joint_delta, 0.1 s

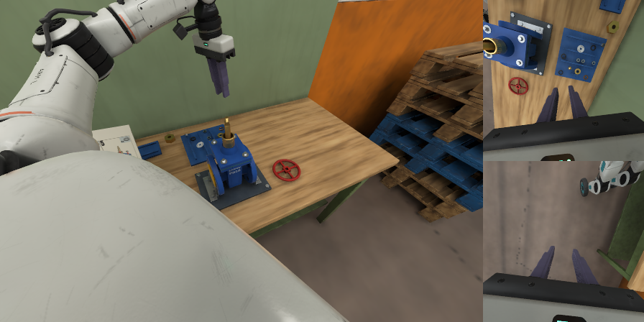R joints -8 125 0 72 125 -92 9, 382 -588 1128, 1 0 -100, 40 92 0, 45. L joints 109 63 -93 74 94 -98 9, 520 469 1062, 12 -2 -99, 4 100 -1, 26. Torso joints 364. Base. Head 40 49. Camera 130 50 1331, 50 43 -75, 64 -76 0

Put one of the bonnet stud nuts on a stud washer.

R499500500500500500500500 L458531496470485557406500 B500500500
